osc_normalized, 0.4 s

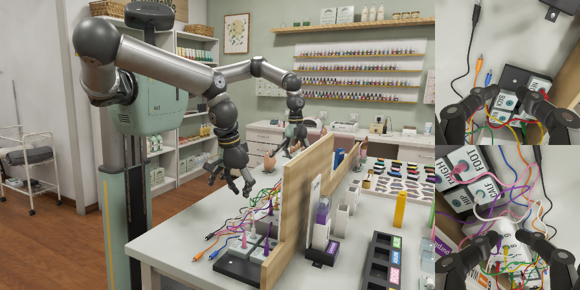R 549 -164 1001, 12 24 -96, -95 29 -5, 19, tips 0 -20 145, 23 102 129, 0 17 147, -23 100 131. L 555 339 986, 9 -3 -100, 96 26 8, 19, tips 0 19 145, 23 -102 130, 0 -17 146, -23 -103 129. Base. Camera 915 -890 1323, -51 83 -23, 85 52 1

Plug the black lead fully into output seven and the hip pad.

[-0.295, -0.171, -0.049, -0.236, 0.085, 0.271, 0.70, 0.000, 0.000, 0.000, 0.000, -0.002, 0.006, 0.000, 0.000, 0.000, 0.000, 0.000, 0.000, -0.262, 0.197, 0.023, 0.375, 0.099, -0.200, 0.69, 0.000, 0.000, 0.000, 0.000, 0.000, 0.000, 0.000, 0.000, 0.000, 0.000, 0.000, 0.000, 0.000, 0.000, 0.000]
